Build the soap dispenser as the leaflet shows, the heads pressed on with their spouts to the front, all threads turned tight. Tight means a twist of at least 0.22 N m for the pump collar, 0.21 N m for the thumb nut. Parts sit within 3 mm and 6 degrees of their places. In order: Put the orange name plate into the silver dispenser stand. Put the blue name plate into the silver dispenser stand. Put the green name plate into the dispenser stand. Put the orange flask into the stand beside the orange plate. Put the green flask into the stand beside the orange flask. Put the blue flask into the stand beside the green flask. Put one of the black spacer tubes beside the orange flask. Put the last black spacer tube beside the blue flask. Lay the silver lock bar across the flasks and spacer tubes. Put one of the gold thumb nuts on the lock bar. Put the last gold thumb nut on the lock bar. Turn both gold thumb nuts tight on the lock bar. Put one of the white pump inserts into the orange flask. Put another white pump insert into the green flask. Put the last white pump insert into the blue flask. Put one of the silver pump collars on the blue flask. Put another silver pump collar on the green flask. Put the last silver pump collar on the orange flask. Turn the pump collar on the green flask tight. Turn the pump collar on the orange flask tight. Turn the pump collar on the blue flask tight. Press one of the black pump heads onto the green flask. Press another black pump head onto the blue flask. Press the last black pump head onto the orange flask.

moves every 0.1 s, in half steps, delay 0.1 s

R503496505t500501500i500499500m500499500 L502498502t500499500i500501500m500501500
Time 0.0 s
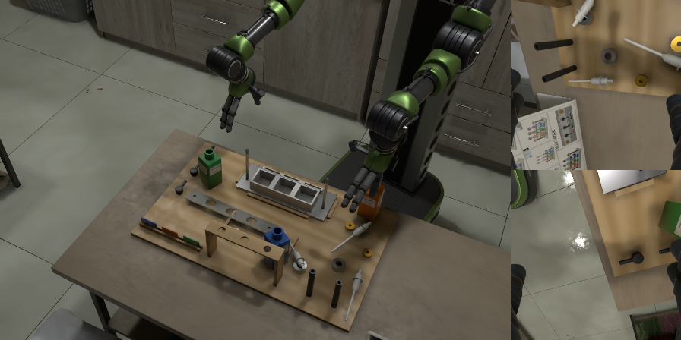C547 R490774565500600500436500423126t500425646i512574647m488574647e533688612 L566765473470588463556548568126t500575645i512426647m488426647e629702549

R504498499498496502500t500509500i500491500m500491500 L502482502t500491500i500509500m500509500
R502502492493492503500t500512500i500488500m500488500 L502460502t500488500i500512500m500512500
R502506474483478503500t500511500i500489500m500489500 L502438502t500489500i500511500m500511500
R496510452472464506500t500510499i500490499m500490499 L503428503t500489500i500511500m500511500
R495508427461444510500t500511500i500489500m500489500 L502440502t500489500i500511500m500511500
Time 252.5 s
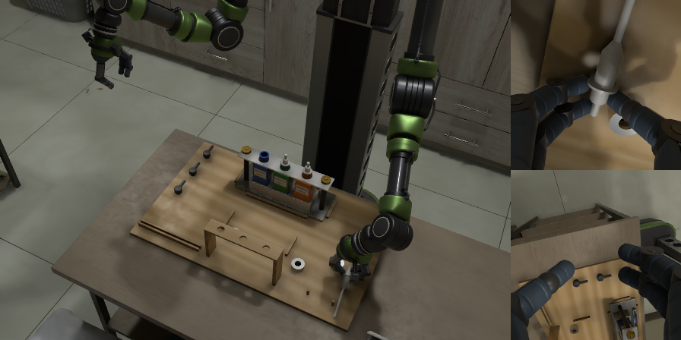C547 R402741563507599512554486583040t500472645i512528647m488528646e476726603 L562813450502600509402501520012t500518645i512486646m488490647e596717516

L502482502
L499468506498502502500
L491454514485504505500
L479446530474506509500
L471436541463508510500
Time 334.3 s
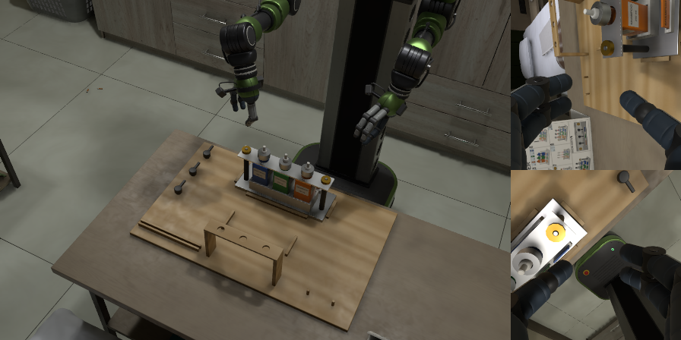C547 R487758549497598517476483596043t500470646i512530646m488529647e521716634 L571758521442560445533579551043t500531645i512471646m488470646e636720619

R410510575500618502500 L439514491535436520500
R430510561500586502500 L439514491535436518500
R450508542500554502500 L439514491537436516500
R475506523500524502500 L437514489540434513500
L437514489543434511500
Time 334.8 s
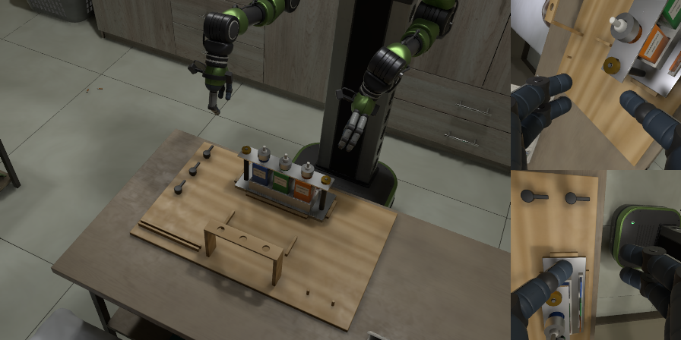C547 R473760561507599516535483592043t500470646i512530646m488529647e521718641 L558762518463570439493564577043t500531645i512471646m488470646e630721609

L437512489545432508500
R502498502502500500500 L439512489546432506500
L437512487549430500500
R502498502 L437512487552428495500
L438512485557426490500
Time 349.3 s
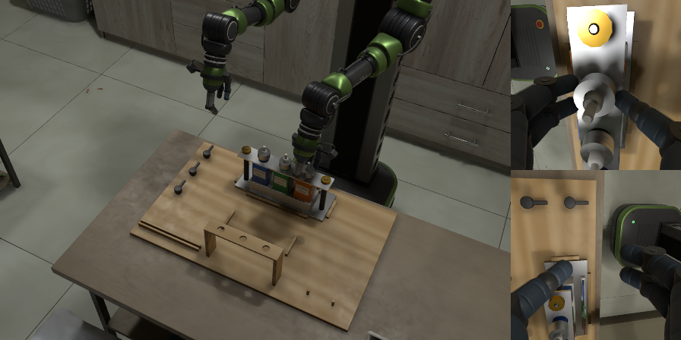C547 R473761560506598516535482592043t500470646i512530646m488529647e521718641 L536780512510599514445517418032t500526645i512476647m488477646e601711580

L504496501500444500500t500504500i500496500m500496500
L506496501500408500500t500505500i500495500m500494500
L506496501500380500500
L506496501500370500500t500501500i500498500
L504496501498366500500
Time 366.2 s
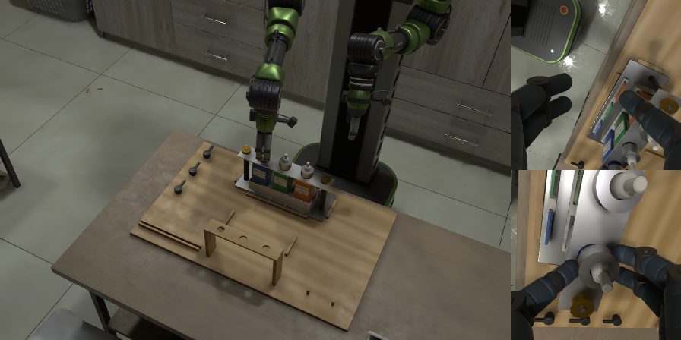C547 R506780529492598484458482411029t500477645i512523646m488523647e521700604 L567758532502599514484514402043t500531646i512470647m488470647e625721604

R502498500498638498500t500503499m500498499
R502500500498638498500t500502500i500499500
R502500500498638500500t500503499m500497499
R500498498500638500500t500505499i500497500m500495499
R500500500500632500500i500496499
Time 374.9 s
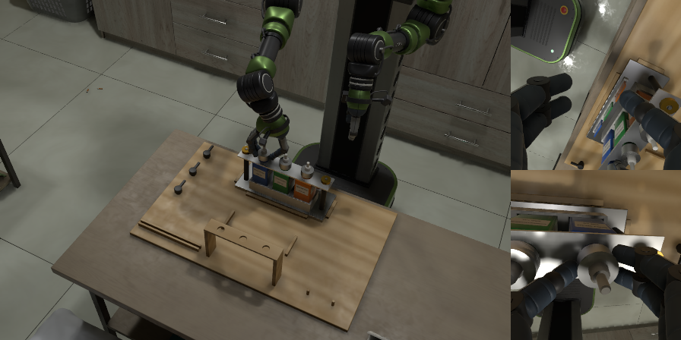C547 R507780529484599505406483530029t500477645i512523646m488522646e521707614 L567758532502599514484514402043t500531646i512470647m488470647e625721604

R502496502500476500500t500498500i500502500m500502500
R501494504500442502500t500497500i500503500m500504500
R499494506500408502500t500496500i500504500m500504500
R501496506502382500500t500497500
R501498506502372500500t500498500m500504500
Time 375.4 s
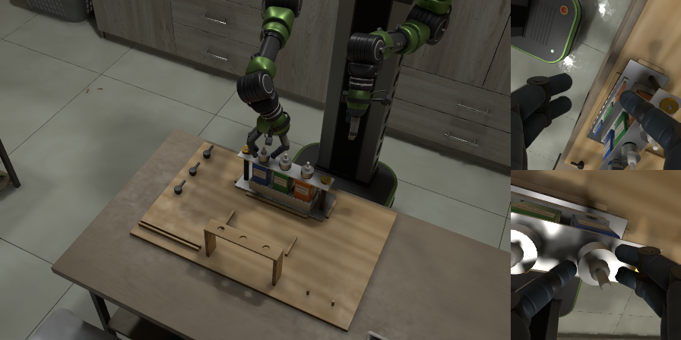C547 R507780529482598498402482493037t500472645i512527646m488526647e521705611 L567758532502599513484514402043t500531646i512470647m488470647e625721604

R501498504502370500500t500498500i500502500
R499498506500368500500
R499498506502368498500
R499496506502368500500
R499498504502370500500
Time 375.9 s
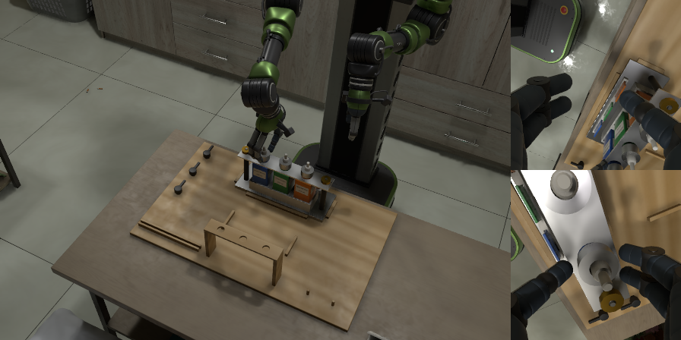C547 R506780529491598485449482416042t500470645i512529646m488529647e521701605 L567758532502599513484514402043t500531646i512470647m488470647e625721604

R499498504500370500500
R498498502500370500500
R498498502500368500500
R498498502502368500500
R498498502502368502500
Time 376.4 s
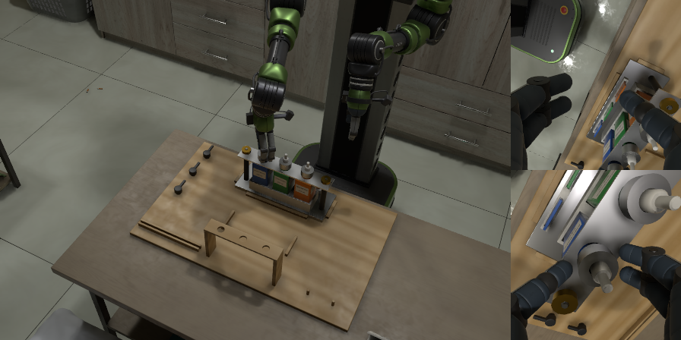C547 R506780529509598484549482415042t500470645i512529646m488529647e524702606 L567758532502599514484514402043t500531646i512470647m488470647e625721604

R498498500500370502500
R500500502500370502500
R500502500500370500500
R500502500500376502500
R500500500500412502500
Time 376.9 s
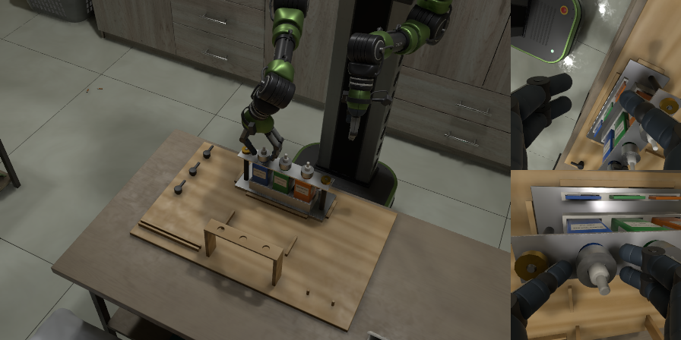C547 R506780529518598497597482482042t500470645i512529646m488529647e526706612 L567758532502599514484514402043t500531646i512470647m488470647e625721604

R499500504500452502500
hold
hold
hold
R502498500500504500500t500503500i500496500m500496500
R502498500500506500500t500504500m500495500
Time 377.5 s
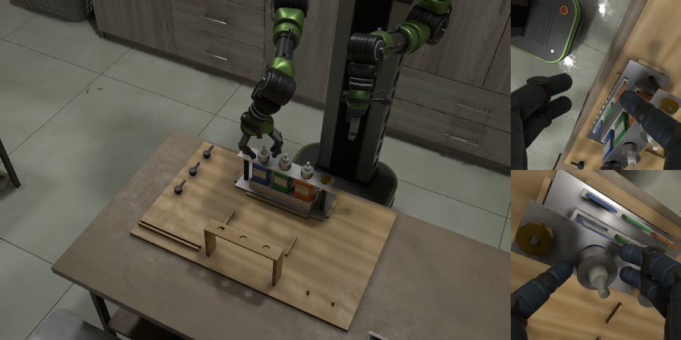C547 R506780529517598502598483511041t500470645i512529646m488529647e526708614 L567758532502599514484514402043t500531646i512470647m488470647e625721604

R500498500500508500500t500504500i500496500m500495500
R500500502500512500500t500504500i500496500m500496500
R500498502500522500500t500504499m500497499
R501498504500538500500t500514496i500489497m500489497
R501498504498570500500t500523491i500483494m500482494
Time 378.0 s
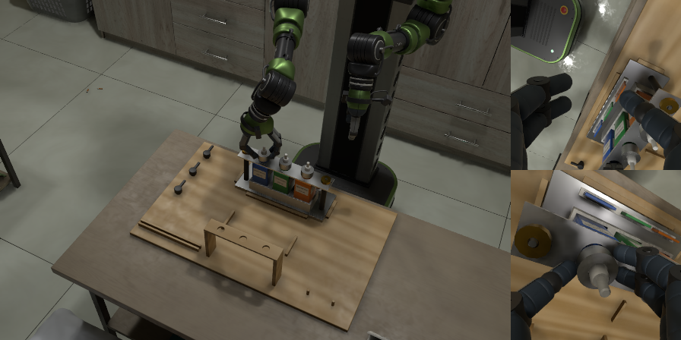C547 R506780529517598501598483502031t500475645i512523646m488524646e526707613 L567758532502599513484514402043t500531646i512470647m488470647e625721604

R503500505498598500500t500522491i500483494m500481494
R503498505500620500500t500519493i500485495m500483494
R503498507500626498500t500515495i500487496m500485495
R503498505500628498500t500513496i500488497m500486496
R503498505500628500500t500512496i500489497m500487496
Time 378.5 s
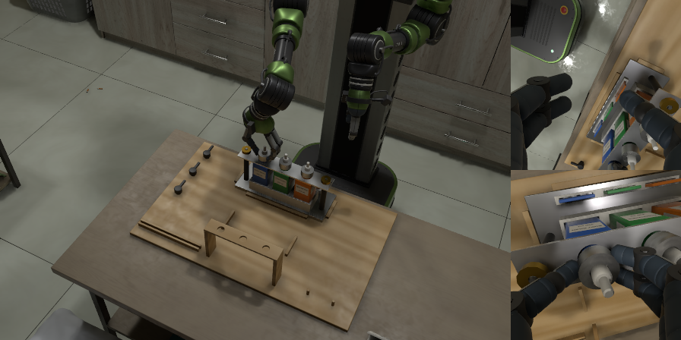C547 R506781529513598488573482434027t500478644i512521646m488522646e525703607 L567758532502599513484514402043t500531646i512470647m488470647e625721604

R503498503500628500500t500512497i500490498m500488497
R503498505500628500500t500511497i500491497m500489497
R503498503500628498500t500510497m500490497
R503498505500620498500t500509498i500493498m500491498
R502498502500586498500t500508498i500494498m500492498
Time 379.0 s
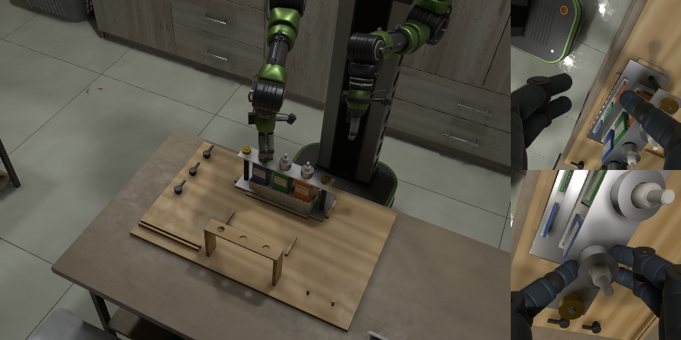C547 R507781529498598482490482402028t500477644i512521646m488522646e522700604 L567758532502599513484514402043t500531646i512470647m488470647e625721604

R499498504500546500500t500507498
Rt500507498i500495499m500493498
Ri500496499
Rt500506498m500494498
R502498502500502500500t500509498i500494498m500492498
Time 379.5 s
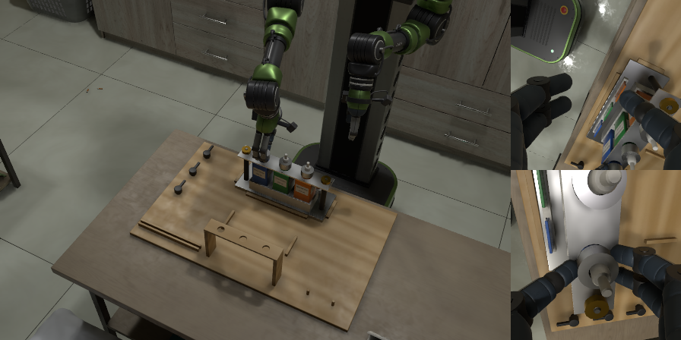C547 R506781529493598484462483409028t500477645i512521646m488522646e521700604 L567758532502599514484514402043t500531646i512470647m488470647e625721604

R502498502500514500500t500518494i500486496m500484495
R501498504500528500500t500528488i500479492m500476491
R501498504500546500500t500527487i500478491
R502498502500560500500t500526488i500479492
R502498502498568500500t500524489m500477491
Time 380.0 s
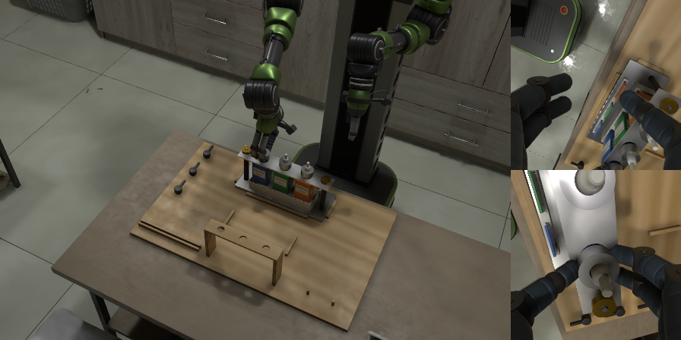C547 R507781529489599487439483423026t500479644i512521646m488522646e521701605 L567758532502599514484514402043t500531646i512470647m488470647e625721604

R502498502498570500500t500524490i500480493
R502498502498566500500
R502498502500558498500m500478492
R500498502500540498500t500523490i500481493
Rt500522491i500482493m500477491
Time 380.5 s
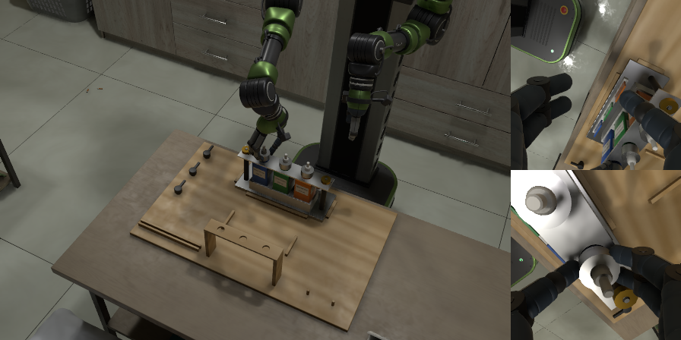C547 R507781529486599492414483452026t500479644i512520646m488523647e520702607 L567758532502599514484514402043t500531646i512470647m488470647e625721604

hold
hold
R499498506500522502500t500521491i500484494
R499498506500536502500
R499500506500534502500
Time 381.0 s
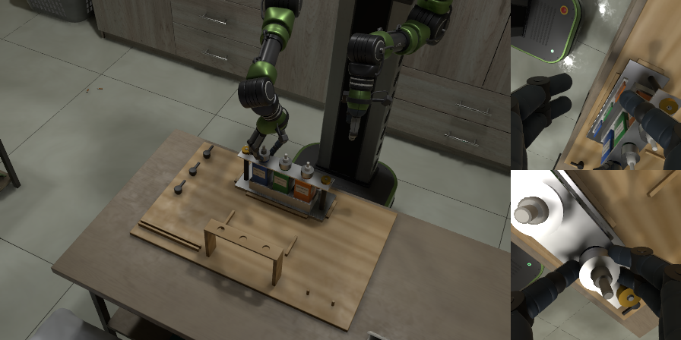C547 R507780528484599494408483464025t500479644i512518645m488524647e520703608 L567758531502599514484514402043t500531646i512470647m488470647e625721604

R498500510500520500500t500520492i500486495
hold
Ri500488496
Rt500519493
Rt500515495i500491497m500481494
R497500512500500500500t500505499i500497499m500493499
R497500512502496502500t500499500i500501500m500501500
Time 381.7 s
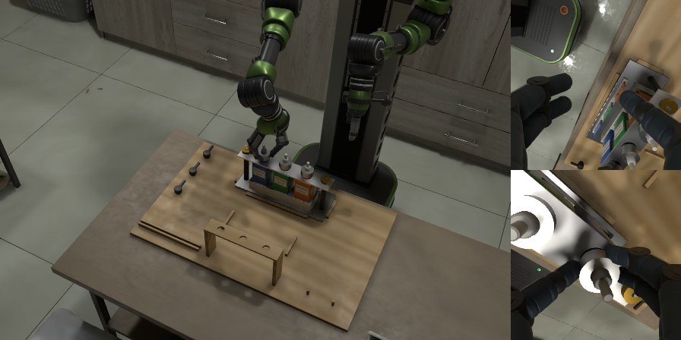C547 R507780528484599494407483468025t500479644i512517646m488524647e520703608 L567758532502599514484514402043t500531646i512470647m488470647e625721604

R497500512502494502500t500498500i500502500m500502500
R497498512502492502500t500497500i500503500m500503500
R498498510t500496500i500504500m500504500
R498496508t500493501i500509500m500504500
R499486506t500494501i500509500m500502499
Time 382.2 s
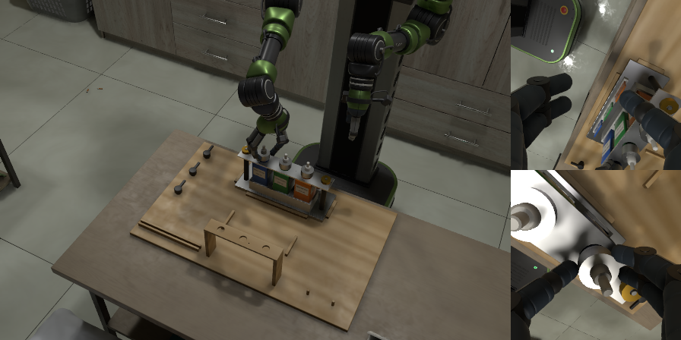C547 R507780529484599494408483464039t500472645i512526646m488529648e520703608 L567758532502599514484514402043t500531646i512470647m488470647e625721604

R499472504t500496501i500508500
R500446502i500503500
R496430507498502500500i500500501
R474436533489508502500i500499500
R450456569479516504500
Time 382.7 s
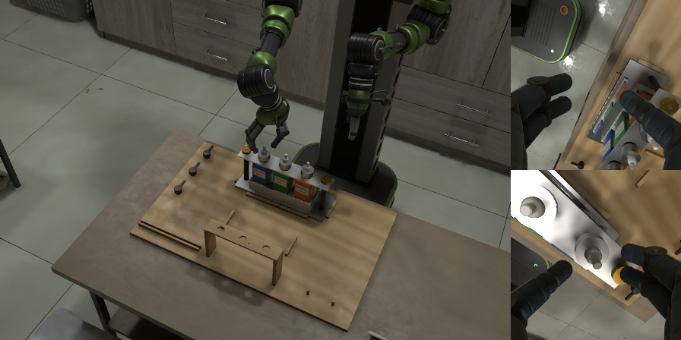C547 R506770530483598493408482466043t500470645i512530647m488529647e521706612 L567758532502599514484514402043t500531646i512470647m488470647e625721604

R433478602474522507500i500499500
R427488621474526505500
R426498625481530504500
R428508624485532501500
R433524614494532499500
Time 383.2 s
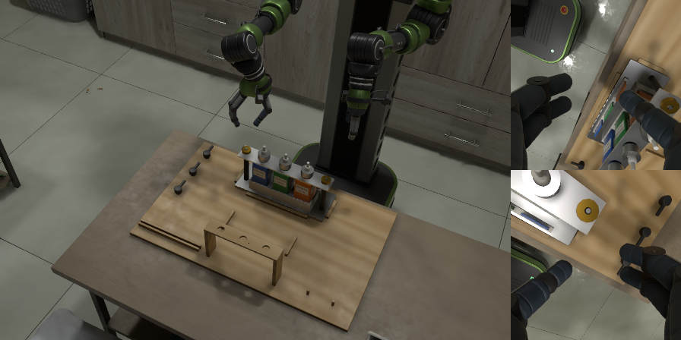C547 R491767553478596480404475487043t500470645i512529647m488529647e523718640 L567758532502599513484514402043t500531646i512470647m488470647e625721604

R440540606501530494500
R446562597508530490500
R452580590516528485500
R458592583520528482500
R464594574521526478500
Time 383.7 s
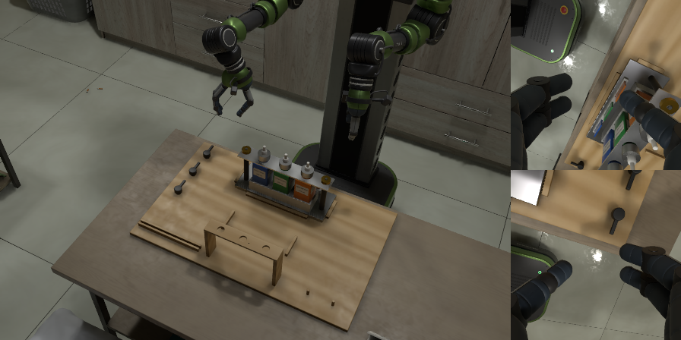C547 R478783576484598492402485509043t500470645i512529647m488529647e524720649 L567758532502599513484514402043t500531646i512470647m488470647e625721604

R473578560518522481500
R481556541514516484500
R491530523
hold
hold
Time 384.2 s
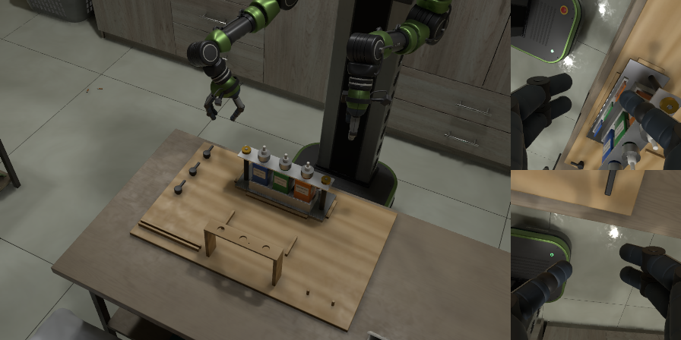C547 R475793583493600501402493517043t500470645i512529647m488529647e520719647 L567758532502599513484514402043t500531646i512470647m488470647e625721604

R502498502
hold
hold
B506500500
B516500500
B529500500
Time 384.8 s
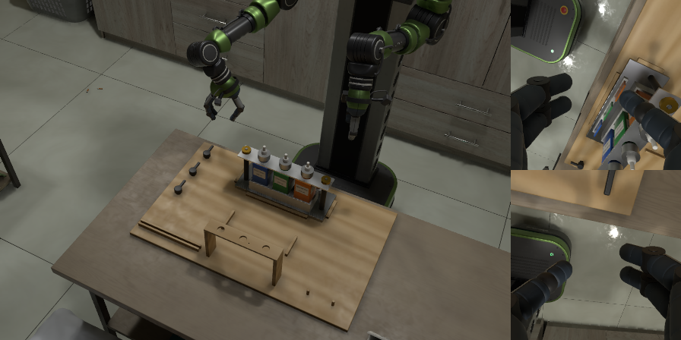C547 R474792581492600501402492517043t500470645i512529647m488529647e519719645 L566757531502599513484513402043t500531646i512470647m488470647e624721601

B540500499
B548500499
B553500499
B554499500
B553499500
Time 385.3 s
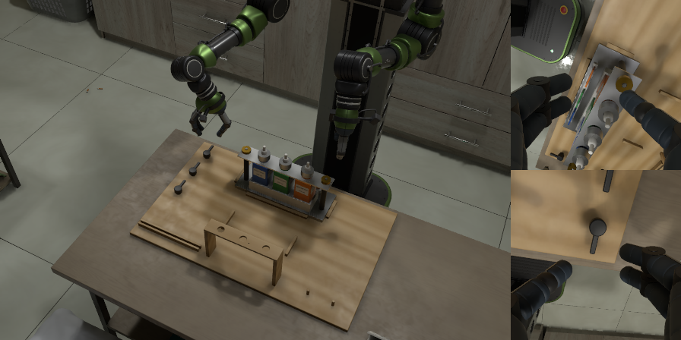C547 R461793557493600501402493517043t500470645i512529647m488529647e507719624 L552758505502599514484514402043t500531646i512470647m488470647e612721580

B547500500
R505496507500500500500 B540500499
B530500499
B519500500
hold
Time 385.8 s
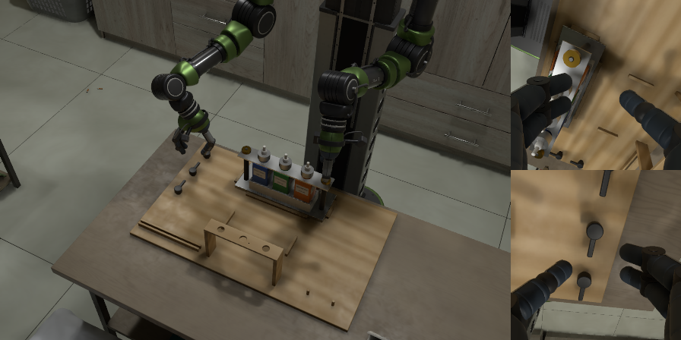C547 R453793543493600502402493517043t500470645i512529647m488529647e499719608 L545758492503599514484514402043t500531646i512470647m488470647e604721564

hold
hold
hold
hold
hold
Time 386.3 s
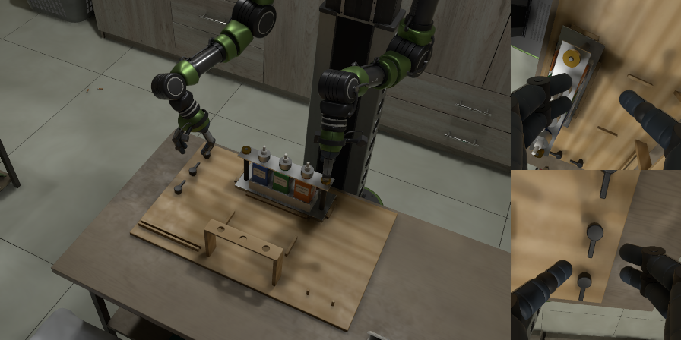C547 R454792544493600501402493517043t500470645i512529647m488529647e498719608 L545757493502599513484513402043t500531646i512470647m488470647e604721564

R498502498
hold
hold
hold
hold
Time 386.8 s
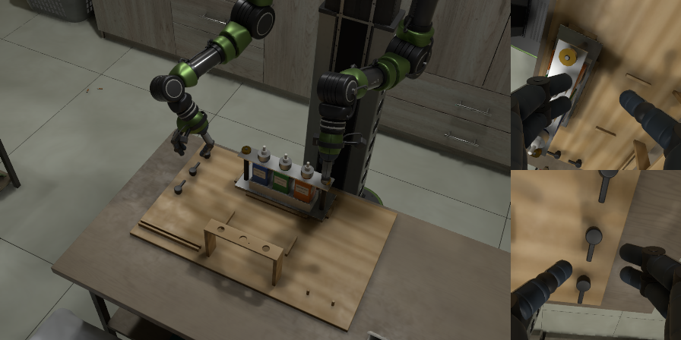C547 R453793543493600501402493517043t500470645i512529647m488529647e498719608 L545758492502599513484514402043t500531646i512470647m488470647e604721564

hold
hold
R500506500e498506498 L500506500e498506498
R502520502e500522500 L502520502e500522500
R503538503e500538500 L503540503e500540500
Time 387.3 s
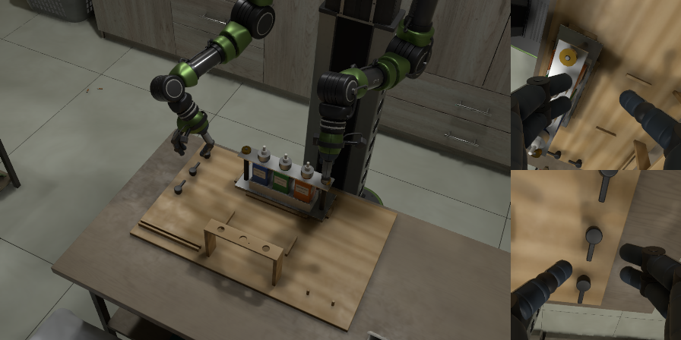C547 R453795543493600501402493517043t500470645i512529647m488529647e498720607 L545760492502599514484514402043t500531646i512470647m488470647e603722564

R503552503e498550498 L503554503e500550500
R502556500e498552498 L502556500e500554500
R500550500e498552498 L502548500e498552498
R500532500e500540500 L502532500e497540497
L502514502
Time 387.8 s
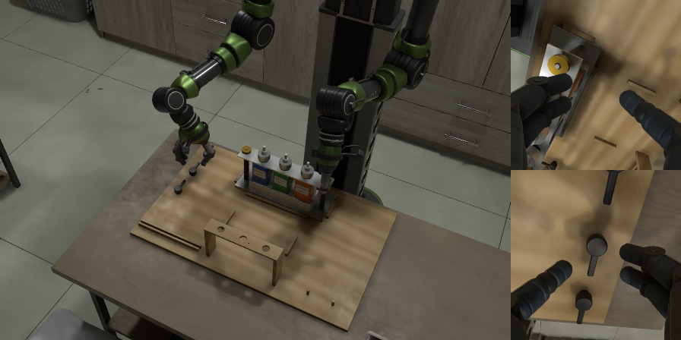C547 R453805543493600501402493517043t500470645i512529647m488529647e498730607 L545770492502599514484514402043t500531646i512470647m488470647e604732564

R502502502
hold
hold
hold
R500502500t500501500i500499500m500499500
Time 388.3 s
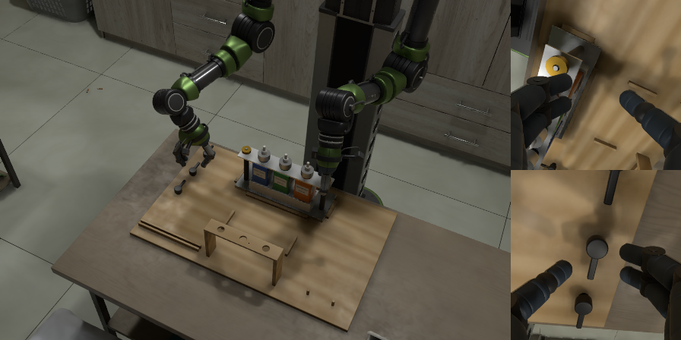C547 R453805543493600501402493517043t500470645i512529647m488529647e498731608 L545770492502599513484514402043t500531646i512470647m488470647e604733564

R497512495t500503499i500497499m500497499
R495526493500498502500t500515496i500488497m500488497
R495534493t500504500i500497500m500497500
R499536496t500514496i500489498m500489498
R500528498t500495502i500503501m500503501
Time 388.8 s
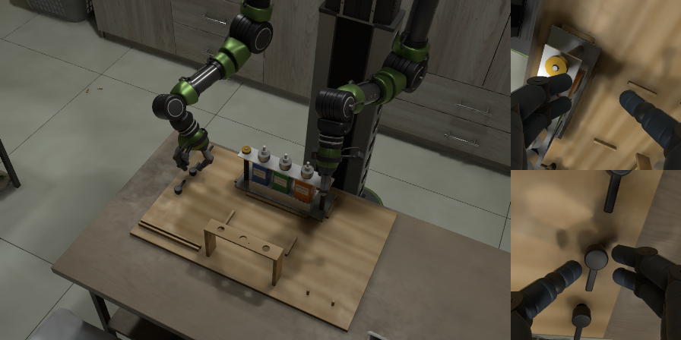C547 R452810542492600501402492516027t500479644i512522646m488522645e497731606 L545770492502599513484514402043t500531646i512470647m488470647e604733564

R502520500500500500500i500503501m500503501
hold
hold
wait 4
R502498498
hold
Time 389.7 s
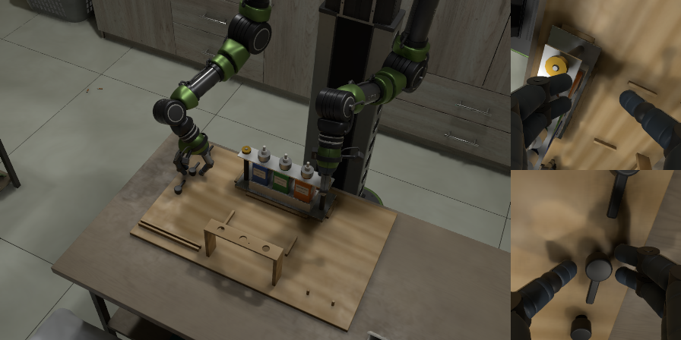C547 R453813542492600501402492516034t500474645i512525646m488525646e496730605 L545770492502599513484514402043t500531646i512470647m488470647e604733564

hold
hold
Rt500504500i500496500m500496500
Rt500511500i500489500m500489500
Rt500509497i500493498m500493498
Rt500502500i500498500m500498500
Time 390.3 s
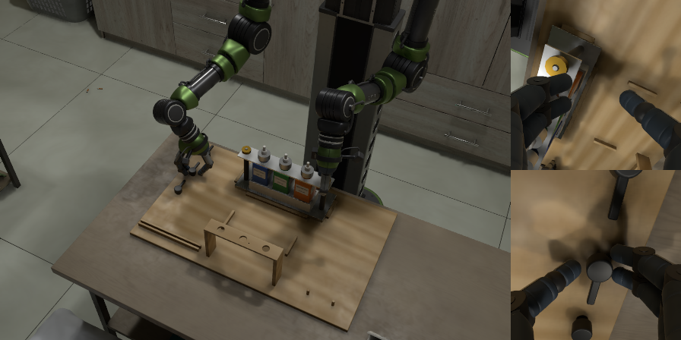C547 R453813542492600501402492516019t500482645i512518646m488518646e496730605 L545770492502599513484514402043t500531646i512470647m488470647e604733564

Rt500502500i500499500m500499500
Rt500515494i500488496m500487496
Rt500526488i500479492m500479492
Rt500526486i500479491m500478491
R502496502
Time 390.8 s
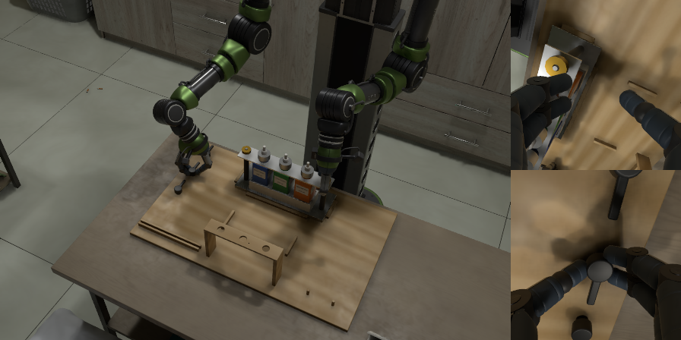C547 R453813542492600501402492516013t500486643i512515645m488516646e496730605 L545770492502599513484514402043t500531646i512470647m488470647e604733564

R506476501500502502500i500479491m500478490
R512452503499506504500
R530416502494512509500m500477490
R548392504488516516500
R562376505484518517500t500526486i500477490m500475489
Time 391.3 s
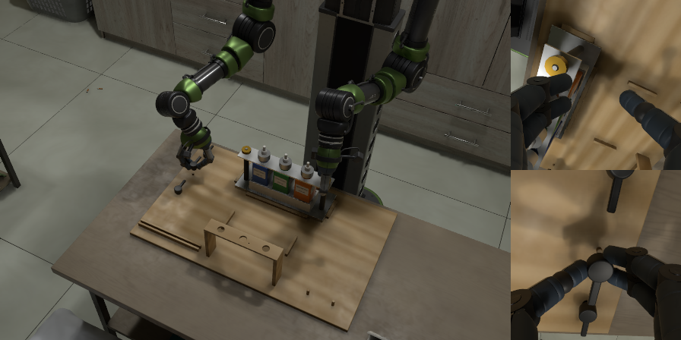C547 R456802542488599499403488522013t500486643i512515645m488516646e502732611 L545770492502599514484514402043t500531646i512470647m488470647e604733564

R569372503484516515500t500529483i500475488m500473487
R574378497486514509500
R580390491491512504500
R590406482494508499500t500528484
R598420472
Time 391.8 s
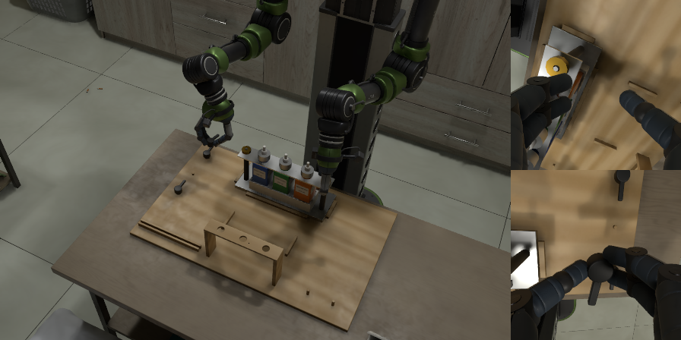C547 R474775540480598492407484533012t500486643i512515645m488516646e512733622 L545770492502599514484514402043t500531646i512470647m488470647e604733564

R610436464500500492500
R619448458504496491500
R625458453507494487500
R628464448509494488500
R630466446511492488500
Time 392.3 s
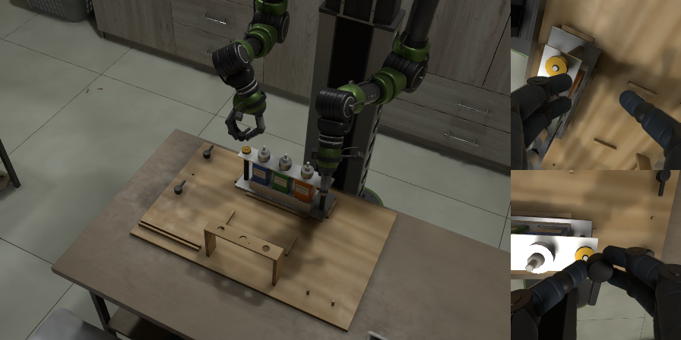C547 R499765530487599496405489530012t500486643i512515645m488516646e511733619 L545770492502599513484514402043t500531646i512470647m488470647e604733564

R630468446511490488500
R623476449510486490500
R612486454509484494500
R576494469507486495500
R540498484
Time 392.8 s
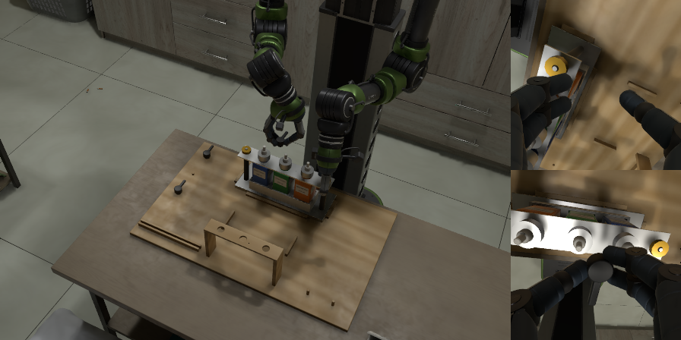C547 R521761521491600502403491521012t500486643i512515645m488516646e512732605 L545770492502599513484514402043t500531646i512470647m488470647e604733564

hold
hold
R499500504498500500500t500527485i500476488m500474487
hold
hold
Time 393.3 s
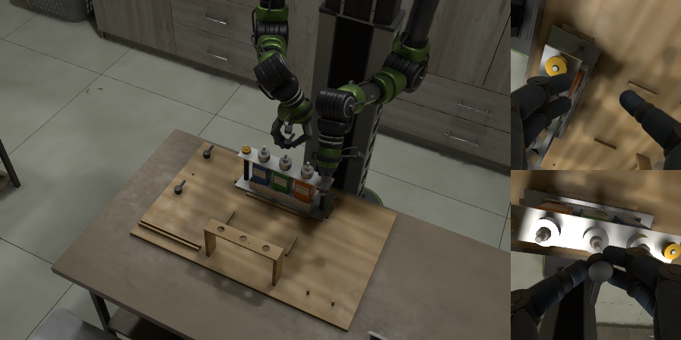C547 R523761520492600502402492519012t500486643i512515645m488516646e512732605 L545770492502599513484514402043t500531646i512470647m488470647e604733564

R500502500500500502500
R500508500501502504500
R500518500500504508500
R500524500502504511500
R500526500502504509500
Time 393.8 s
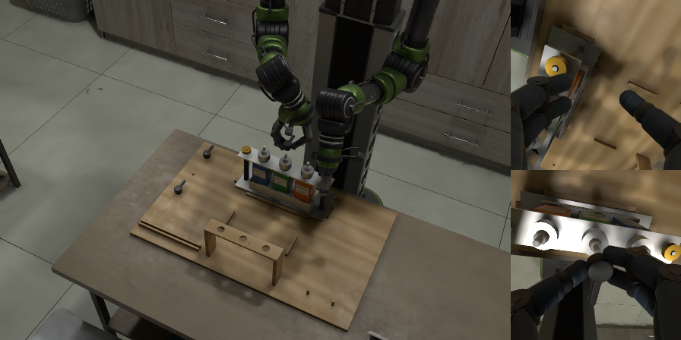C547 R522765520488599503403487521012t500486643i512515645m488516646e512732605 L545770492502599514484514402043t500531646i512470647m488470647e604733564

R500524500501502506500
R500520500
R500516502
hold
hold
